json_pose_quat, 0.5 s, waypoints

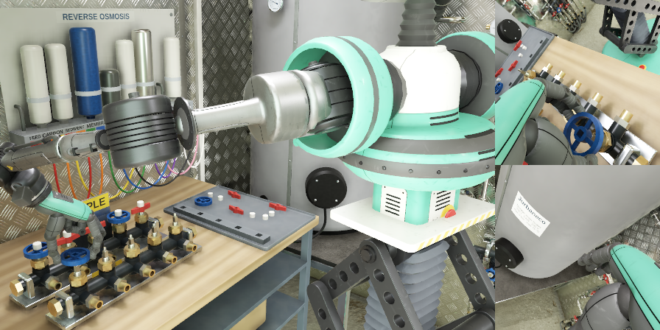R 264 -355 486, -1 0 -100, 88 -48 -1, 96, tips 15 -12 123, 21 106 124, 4 106 125, -13 107 122, -28 104 102. L 341 553 134, 1 3 -100, 11 99 3, 49, tips 15 -13 124, 24 -76 125, 6 -77 125, -10 -42 56, -22 -42 51. Base. Camera -505 753 597, 77 -56 -32, -58 -81 1
{"right": {"position": [0.264, -0.355, 0.486], "rotation": [0.004, -0.859, -0.512, 0.004], "gripper": 0.096, "thumb": [0.015, -0.012, 0.123], "index": [0.021, 0.106, 0.124], "middle": [0.004, 0.106, 0.125], "ring": [-0.013, 0.107, 0.122], "little": [-0.028, 0.104, 0.102]}, "left": {"position": [0.341, 0.553, 0.134], "rotation": [0.007, 0.056, 0.998, 0.015], "gripper": 0.049, "thumb": [0.015, -0.013, 0.124], "index": [0.024, -0.076, 0.125], "middle": [0.006, -0.077, 0.125], "ring": [-0.010, -0.042, 0.056], "little": [-0.022, -0.042, 0.051]}, "base": [0.000, 0.000, 0.000]}

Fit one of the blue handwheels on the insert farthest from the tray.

{"left": {"position": [0.341, 0.553, 0.123], "rotation": [0.007, 0.056, 0.998, 0.014], "gripper": 0.034, "thumb": [0.016, -0.028, 0.123], "index": [0.023, -0.068, 0.124], "middle": [0.006, -0.070, 0.124], "ring": [-0.010, -0.043, 0.056], "little": [-0.021, -0.042, 0.051]}}
